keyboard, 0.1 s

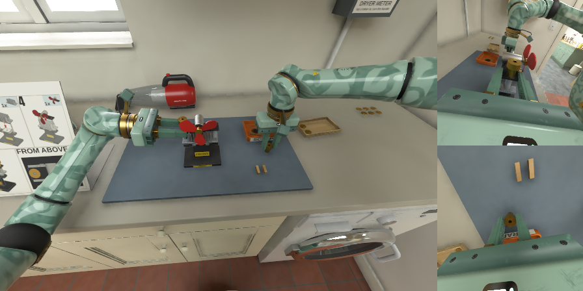R 170 394 385, 1 100 -1, -100 1 -8, 24. L -101 300 357, 99 14 9, 9 -1 -100, 32. Base. Head -5 46. Camera 1353, 0 72 69, 100 0 0

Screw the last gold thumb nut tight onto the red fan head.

R> r19 x24 L> x32
